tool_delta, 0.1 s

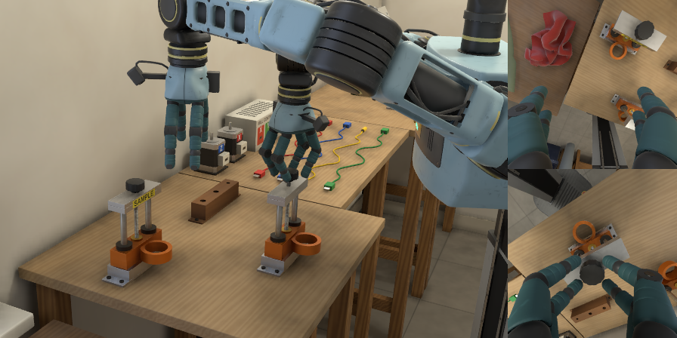R 84 442 1156, 0 100 0, -81 0 -58, 26, tips 19 -22 131, 19 21 130, -19 21 131, -19 -21 131. L -92 346 992, 0 100 0, 3 0 100, 112, tips 19 66 131, 19 -66 131, -19 -66 131, -19 66 131. Base. Camera 1477, 1 36 93, 100 -4 0

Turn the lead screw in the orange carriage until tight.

R500500500500500449499t500500500i500500500m500501500r500500500 L500500500500500500500 B500500500
